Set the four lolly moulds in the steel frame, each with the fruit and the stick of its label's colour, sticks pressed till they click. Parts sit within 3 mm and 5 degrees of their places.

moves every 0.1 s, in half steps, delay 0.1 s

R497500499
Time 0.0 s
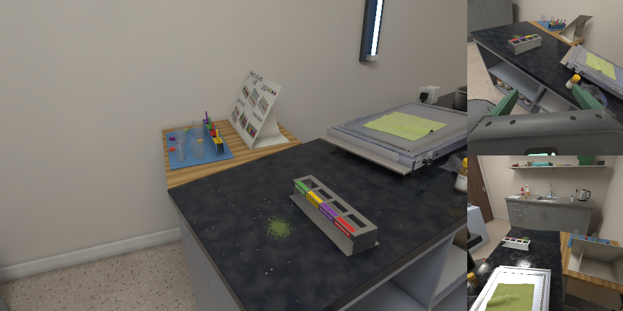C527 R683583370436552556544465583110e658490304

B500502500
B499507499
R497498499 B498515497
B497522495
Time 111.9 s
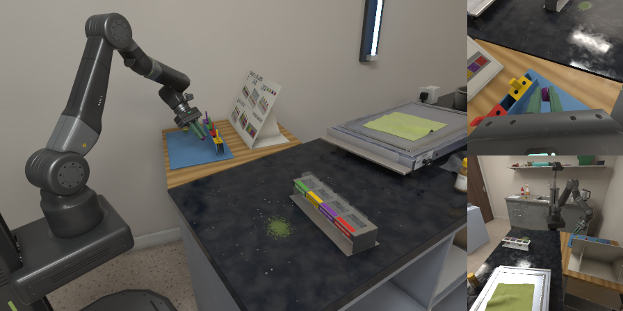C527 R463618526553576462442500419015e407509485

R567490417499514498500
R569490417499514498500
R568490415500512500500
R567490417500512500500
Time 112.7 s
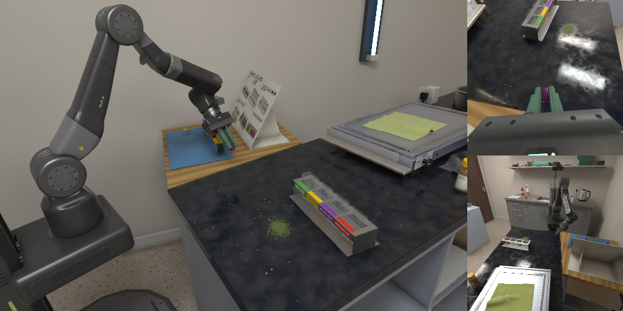C527 R494615489544576452427500432015e423505466

R567492417499512498500
R567492417500514500500
R568490419500514500500
R566490418499512498500
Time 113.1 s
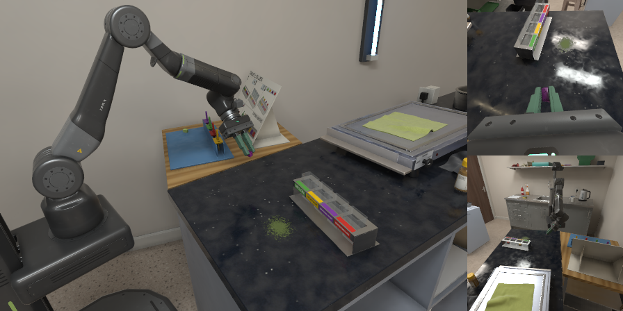C527 R509613471539576448420500440015e431506458

R566490418499512498500
R567490420500514500500
R567490420500514500500
R566490418499512498500
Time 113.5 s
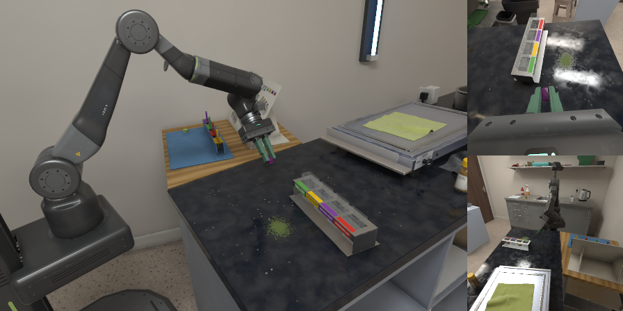C527 R524611453533576444414499449015e439509450

R567490417499512498500
R567490420499514498500
R567490420499514498500
R567490420500510500500
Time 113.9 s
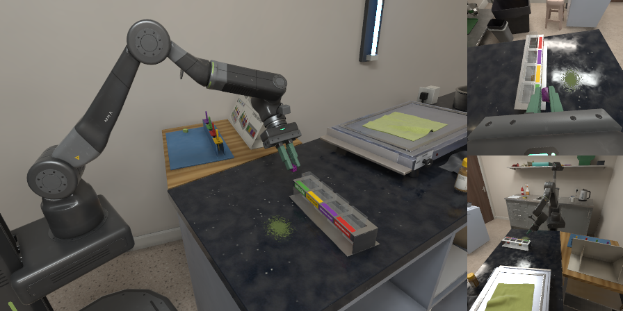C527 R540610435527576441409500458015e448515441

R564490419500510500500
R565492421499508498500
R563496426499506498500
R554504436499504498500
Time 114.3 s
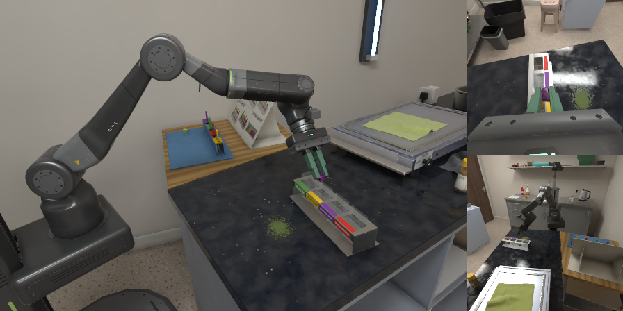C527 R555608417523576439407499464015e457523433

R541514449
R525520469
R511520487
R503512496
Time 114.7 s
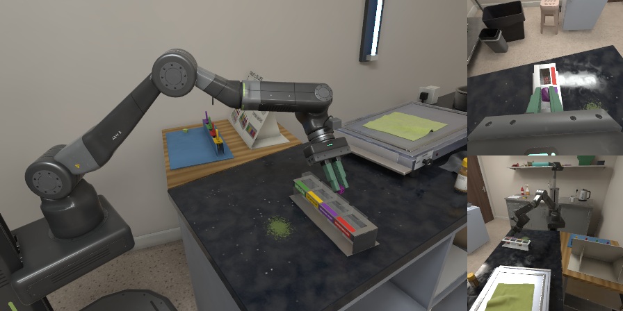C527 R563612408522576438406500466015e464532428

hold
hold
R496496500
hold
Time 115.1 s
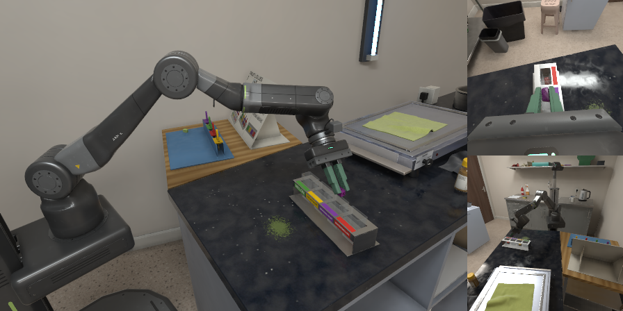C527 R564613407522575438406500466015e465533427

hold
R494508501500502500500
R492516502
R494516501
